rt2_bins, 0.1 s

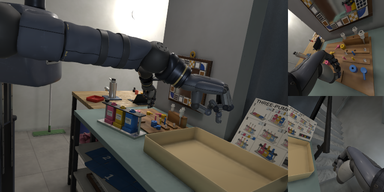R 688 -331 296, 43 1 -90, 90 -1 43, 0, tips 21 44 80, 18 47 124, 6 44 75, -10 40 66, -22 39 60. L 524 355 125, 1 0 -100, -28 -96 -1, 17, tips 15 -31 124, 23 -63 125, 6 -63 125, -10 -43 56, -22 -42 51. Base. Camera 508 -893 456, -2 98 -22, 99 5 12

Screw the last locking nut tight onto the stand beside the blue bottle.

0 128 128 128 128 128 128 255 128 128 128 128 128 128 128 128 128 128 128 128 128 128 128 124 110 133 127 127 135 247 128 128 128 128 128 128 128 128 128 128 128 128 128 128 128 128 128 128
